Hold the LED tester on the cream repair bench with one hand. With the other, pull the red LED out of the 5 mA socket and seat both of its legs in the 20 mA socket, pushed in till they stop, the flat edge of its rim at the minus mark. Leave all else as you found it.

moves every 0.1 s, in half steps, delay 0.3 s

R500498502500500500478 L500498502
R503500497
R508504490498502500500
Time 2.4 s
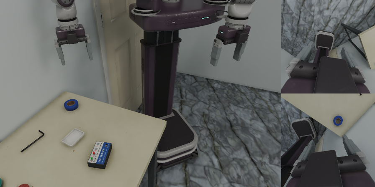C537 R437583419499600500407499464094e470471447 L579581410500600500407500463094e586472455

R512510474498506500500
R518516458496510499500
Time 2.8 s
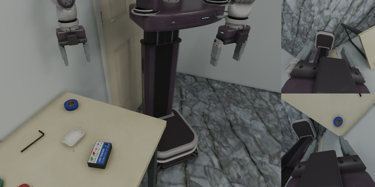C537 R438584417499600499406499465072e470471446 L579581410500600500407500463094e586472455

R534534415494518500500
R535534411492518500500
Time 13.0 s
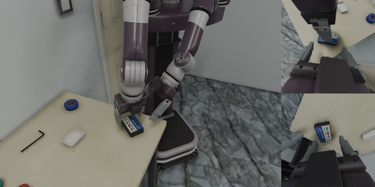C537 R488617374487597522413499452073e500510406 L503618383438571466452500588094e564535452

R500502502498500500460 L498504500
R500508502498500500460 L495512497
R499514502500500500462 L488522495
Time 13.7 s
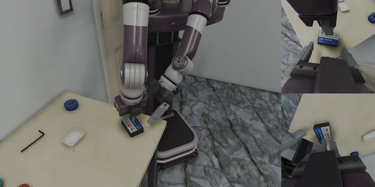C537 R487620374487597522412499452014e500512406 L501622381438571466452500588094e563538451

L486516495
L489512497
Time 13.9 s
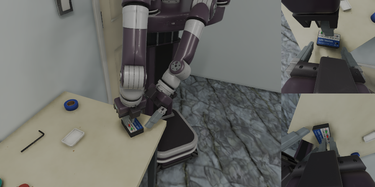C537 R487621373487597522412499452014e499513406 L499626380438571466452500588094e561543450

L494506500
hold
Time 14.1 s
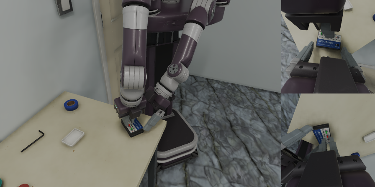C537 R487621373487597522412499452014e499513406 L497628379438571466452500588094e560546449

L500498502
hold
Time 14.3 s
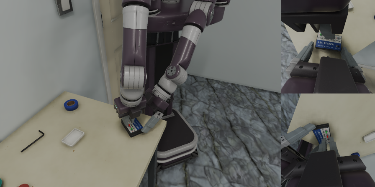C537 R487621373487597522412499452014e499513406 L496629378438571466452500588094e559548448

hold
hold
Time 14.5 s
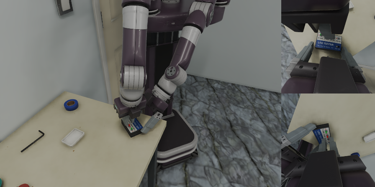C537 R487621373487597522412499452014e499513406 L495629378438571466452500588094e559549448

hold
hold
L503496505
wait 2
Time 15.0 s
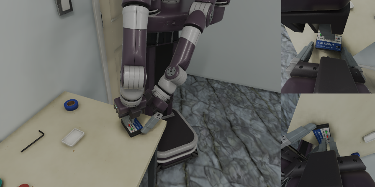C537 R487621373487597522412499452014e499513406 L495629378438571466452500588094e559549448

hold
R500502502 L500498502500500500460
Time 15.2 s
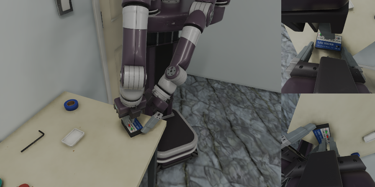C537 R487621373487597522412499452014e499513406 L496629378438571466452500588094e559549448

R500506502 L500498502500500500460
R501510504 L501498504500500500460
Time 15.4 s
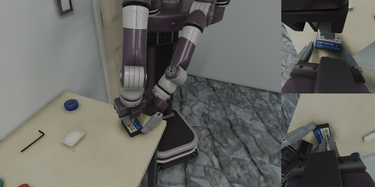C537 R487621373487597522412499452014e499513406 L496629378438571466452500588094e559549449

R501510504 L501498504500500500490
R500510502 L501498504500500500490
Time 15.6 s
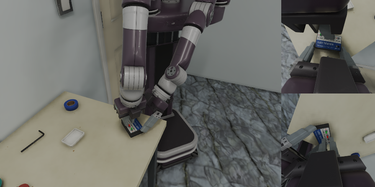C537 R487622373487597522412499452014e499514406 L495629378438571466452500588085e559549448

R500508502 L503498503500500500490
hold
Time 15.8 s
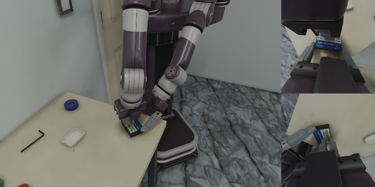C537 R487623374487597522412499452014e499515405 L495629378438571466452500588084e559549448

R502500501
R502498501
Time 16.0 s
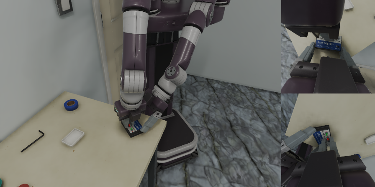C537 R487625373487597522412499452014e499516405 L495629378438571466452500588084e559549448

hold
hold
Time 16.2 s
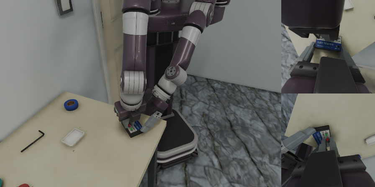C537 R487625373487597522412499452014e499517405 L495629378438571466452500588084e559549448

hold
R500498502500500502486
hold
